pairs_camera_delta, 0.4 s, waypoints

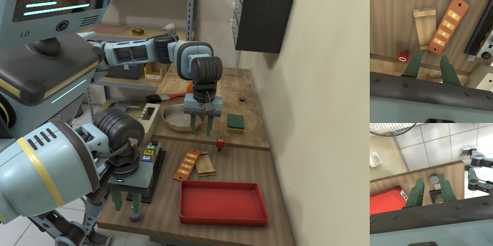R -131 189 551, -5 84 54, -99 -11 8, 31. L 51 27 778, -4 84 54, -99 -11 9, 38. Base. Camera 563, 4 -84 -55

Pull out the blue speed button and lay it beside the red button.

R: position x=+0 y=+0 z=+0 rotation rx=+0.0 ry=-0.1 rz=+0.1 | L: position x=-129 y=+38 z=-61 rotation rx=+0.0 ry=-0.1 rz=+0.3
